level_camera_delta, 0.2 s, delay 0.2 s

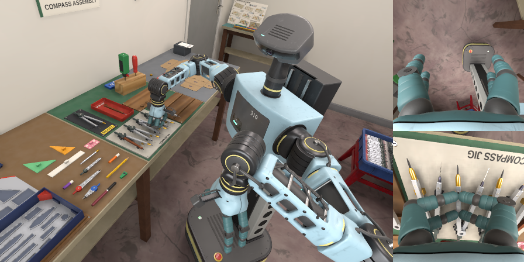R -111 722 907, 0 100 0, -34 0 -94, 0, tips 19 -7 108, 19 7 108, -19 8 108, -19 -8 108. L 118 507 302, -1 100 0, -40 0 92, 112, tips 19 66 131, 19 -66 131, -19 -66 131, -19 66 131. Base. Camera 731, 7 62 78, 99 -11 0

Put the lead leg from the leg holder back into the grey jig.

R500508501500500500500t500503499i500497498m500496497r500503498 L500500500500500500500i500500500 B500500500
